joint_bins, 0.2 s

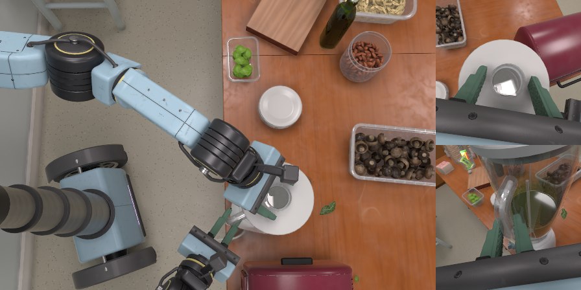R joints 9 34 -13 116 -129 51 -12, 498 -193 297, 71 53 -46, 60 -80 0, 17. L joints 76 -14 -60 50 -128 68 8, 589 -183 400, 41 -46 -79, -74 -67 0, 64. Torso joints 492. Camera 464 -192 1164, 6 18 -98, 95 -32 0

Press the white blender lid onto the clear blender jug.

129 127 128 127 128 128 129 27 133 133 131 140 130 131 132 149 128
